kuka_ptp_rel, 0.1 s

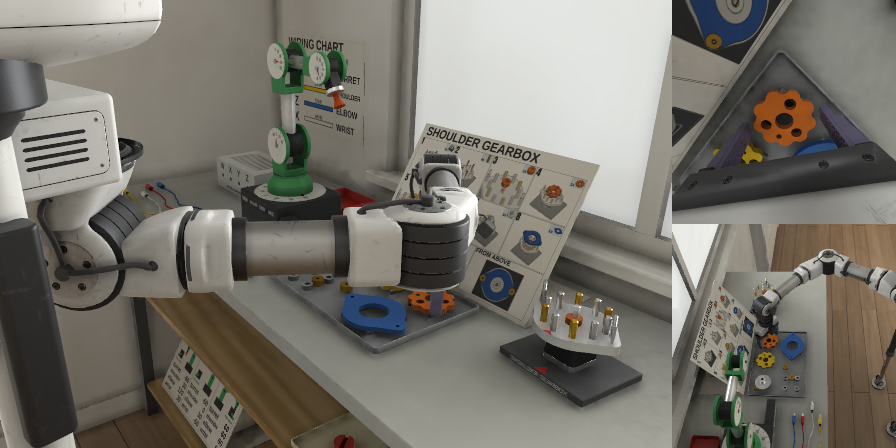R joints 48 90 -94 86 -90 86 84, 813 -51 31, 0 0 -100, -72 -70 -1, 95. Torso joints 580. Base. Camera -10 -605 538, 67 65 -36, 69 -72 0

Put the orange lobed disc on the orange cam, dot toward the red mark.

GRIP(70.2)
